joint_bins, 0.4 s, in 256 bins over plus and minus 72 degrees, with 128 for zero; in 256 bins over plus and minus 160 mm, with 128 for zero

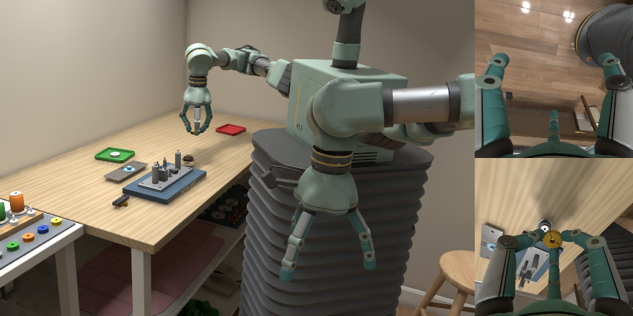R joints 111 89 -103 132 -124 117 44, 301 -415 125, 0 1 -100, -76 65 0, 29, tips 0 -25 147, 18 11 146, -17 11 147. L joints 15 112 -13 131 -100 93 -84, 280 428 176, 0 0 -100, 0 -100 0, 142, tips 0 82 147, 71 -41 147, -71 -41 147. Torso joints 302. Base. Camera 599 954 555, -29 -89 -35, -96 29 6

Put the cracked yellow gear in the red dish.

122 153 139 117 115 140 85 25 128 128 128 128 129 129 128 127 128 128 128 128 128 128 128 128 255 128 128 128 128 128 128 128 128 128 129 128 128 128
